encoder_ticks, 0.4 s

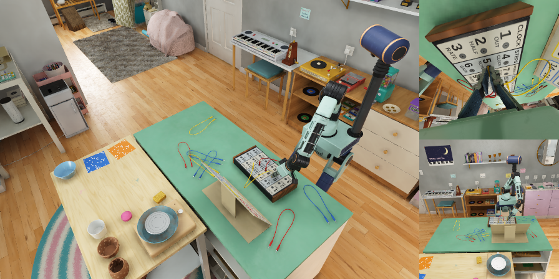R joints -26 36 -10 112 -31 48 -46, 453 5 92, -2 -50 -87, 100 -3 0, 6. Torso joints 344. Base. Camera 1300 633 1342, -40 -61 -68, -80 59 -6
1747,2456,1938,3326,1700,2589,1522,6,344,0,0,2048

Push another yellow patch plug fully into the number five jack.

1747,2455,1937,3331,1699,2579,1525,21,344,0,0,2048
